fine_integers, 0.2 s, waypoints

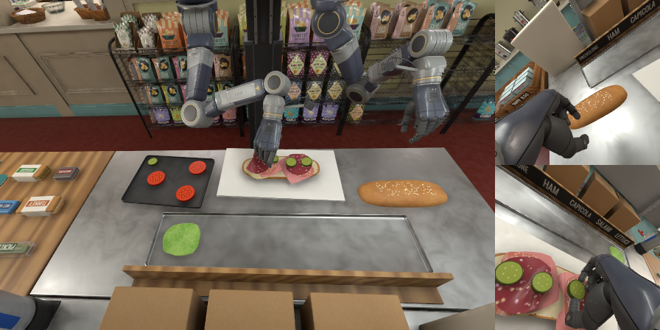R 419 31 62, 0 0 -100, 97 -24 0, 19, tips 17 23 106, 17 69 107, 6 44 73, -10 41 65, -21 39 59. L 403 427 155, 0 -1 -100, -100 -9 0, 18, tips 15 -24 124, 15 -69 125, 6 -43 74, -10 -40 66, -21 -39 60. Base. Camera 941 6 617, -67 -7 -74, -5 100 -5
41918,3135,6223,24743,19336,-79,1876,1657,2253,10625,1702,6894,10746,619,4363,7325,-980,4077,6504,-2146,3910,5878,40254,42656,15544,23123,-21191,50,1752,1480,-2382,12404,1515,-6940,12507,621,-4328,7400,-981,-4049,6567,-2142,-3877,5951,0,0,0

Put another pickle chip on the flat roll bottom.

41866,3247,4971,24744,19391,-27,1758,1661,2271,10609,1703,6769,10672,621,4368,7265,-986,4081,6426,-2121,3912,5885,40251,42580,15573,23122,-21194,47,1696,1485,-2392,12405,1474,-6971,12500,611,-4345,7430,-984,-4042,6544,-2094,-3894,5971,0,-10,3
